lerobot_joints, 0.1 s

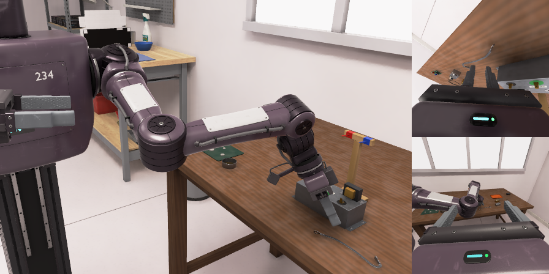R joints 28 26 5 144 -74 1 -99, 367 -5 377, 29 95 -7, 95 -29 10, 110. L joints 72 -13 78 89 73 -42 -108, 549 518 63, 50 19 -85, -64 74 -21, 24. Torso joints 682. Camera 916 -171 555, -72 58 -38, 63 78 2
{"right_j1.pos": 27.9, "right_j2.pos": 25.8, "right_j3.pos": 4.6, "right_j4.pos": 144.4, "right_j5.pos": -73.9, "right_j6.pos": 0.8, "right_j7.pos": -99.3, "right_grip.pos": 100, "left_j1.pos": 72.0, "left_j2.pos": -13.1, "left_j3.pos": 77.8, "left_j4.pos": 89.4, "left_j5.pos": 72.9, "left_j6.pos": -42.2, "left_j7.pos": -108.2, "left_grip.pos": 22, "t1.pos": 682.1}

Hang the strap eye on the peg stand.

{"right_j1.pos": 27.7, "right_j2.pos": 25.8, "right_j3.pos": 4.6, "right_j4.pos": 144.4, "right_j5.pos": -73.8, "right_j6.pos": 0.8, "right_j7.pos": -99.4, "right_grip.pos": 100, "left_j1.pos": 69.6, "left_j2.pos": -11.7, "left_j3.pos": 75.5, "left_j4.pos": 90.3, "left_j5.pos": 77.1, "left_j6.pos": -46.5, "left_j7.pos": -126.7, "left_grip.pos": 22, "t1.pos": 682.7}
